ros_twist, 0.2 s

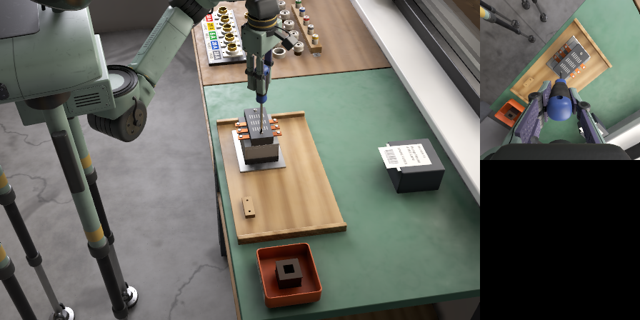R 566 -109 274, 1 0 -100, 80 60 0, 31. Base. Camera 219 -1094 1012, 20 69 -69, 96 -30 -1

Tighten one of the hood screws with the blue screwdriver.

twist: {linear: {x: -0.007, y: 0.004, z: 0.000}, angular: {x: 0.00, y: -0.01, z: -2.23}}
gripper: {position: 0.022}
cmd_vel: {linear: {x: 0.000, y: 0.000}, angular: {z: 0.00}}
